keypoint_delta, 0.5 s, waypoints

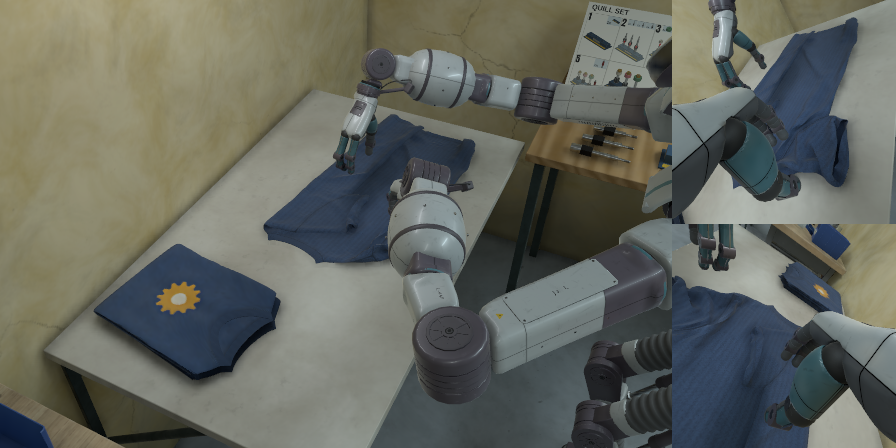R 51 1072 1491, 1 100 0, -59 0 -81, 75, tips 21 10 153, 30 106 155, 6 105 155. L 159 1067 1211, 0 100 0, 29 0 -96, 59, tips 21 -18 153, 30 -97 154, 6 -98 154. Base. Camera 1989, -1 66 75, 100 1 0

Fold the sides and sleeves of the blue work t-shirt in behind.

R446539415497500507504499491t500500500i501499500m499501500 L428532572457501504544500496t500500500i500500500m500500500 B500500500
